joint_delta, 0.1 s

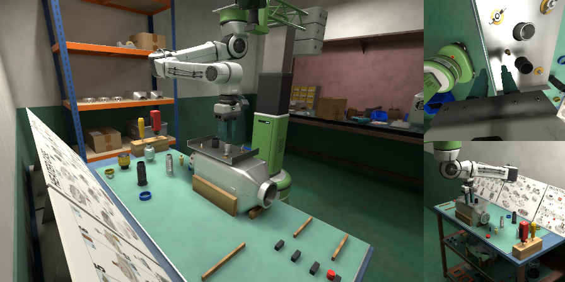R joints 20 77 -102 116 -107 86 8, 604 233 194, 0 0 -100, 100 0 0, 31. Torso joints 507. Base. Camera 1143 732 407, -65 -70 -30, -74 68 2

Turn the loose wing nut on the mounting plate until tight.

R537510495501503489465501 B500500500
